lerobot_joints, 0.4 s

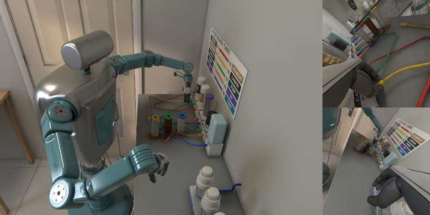R joints 62 50 -27 96 94 -97 -37, 485 -279 223, 0 0 -100, 29 96 0, 27, tips 15 26 125, 21 68 126, 4 68 126. L joints 72 71 -76 59 120 -74 -92, 458 525 49, 0 12 -99, -32 94 12, 8, tips 15 -34 124, 21 -57 125, 4 -57 125. Torso joints 313. Base. Camera 625 -810 928, -20 79 -58, 96 27 3
{"right_j1.pos": 62.3, "right_j2.pos": 49.8, "right_j3.pos": -26.8, "right_j4.pos": 95.5, "right_j5.pos": 93.5, "right_j6.pos": -96.8, "right_j7.pos": -37.0, "right_grip.pos": 28, "right_thumb_x.pos": 14.6, "right_thumb_y.pos": 25.6, "right_thumb_z.pos": 124.6, "right_index_x.pos": 20.9, "right_index_y.pos": 67.6, "right_index_z.pos": 125.6, "right_middle_x.pos": 4.4, "right_middle_y.pos": 67.8, "right_middle_z.pos": 125.6, "left_j1.pos": 72.3, "left_j2.pos": 70.9, "left_j3.pos": -76.4, "left_j4.pos": 58.9, "left_j5.pos": 119.5, "left_j6.pos": -74.2, "left_j7.pos": -92.4, "left_grip.pos": 8, "left_thumb_x.pos": 15.2, "left_thumb_y.pos": -34.0, "left_thumb_z.pos": 124.2, "left_index_x.pos": 20.7, "left_index_y.pos": -56.8, "left_index_z.pos": 125.3, "left_middle_x.pos": 4.4, "left_middle_y.pos": -57.2, "left_middle_z.pos": 125.2, "t1.pos": 313.5, "forward.pos": 0.0, "left.pos": 0.0, "turn_left.pos": 0.0}

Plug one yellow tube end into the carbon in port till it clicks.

{"right_j1.pos": 62.4, "right_j2.pos": 49.7, "right_j3.pos": -26.8, "right_j4.pos": 95.4, "right_j5.pos": 93.5, "right_j6.pos": -96.8, "right_j7.pos": -37.1, "right_grip.pos": 28, "right_thumb_x.pos": 14.7, "right_thumb_y.pos": 25.3, "right_thumb_z.pos": 124.9, "right_index_x.pos": 20.9, "right_index_y.pos": 67.8, "right_index_z.pos": 125.6, "right_middle_x.pos": 4.4, "right_middle_y.pos": 67.4, "right_middle_z.pos": 125.3, "left_j1.pos": 72.8, "left_j2.pos": 69.2, "left_j3.pos": -76.2, "left_j4.pos": 55.6, "left_j5.pos": 119.3, "left_j6.pos": -75.4, "left_j7.pos": -93.6, "left_grip.pos": 0, "left_thumb_x.pos": 20.5, "left_thumb_y.pos": -72.8, "left_thumb_z.pos": 103.8, "left_index_x.pos": 19.5, "left_index_y.pos": -30.8, "left_index_z.pos": 111.5, "left_middle_x.pos": 5.2, "left_middle_y.pos": -43.0, "left_middle_z.pos": 118.0, "t1.pos": 313.5, "forward.pos": 0.1, "left.pos": 0.1, "turn_left.pos": 0.0}
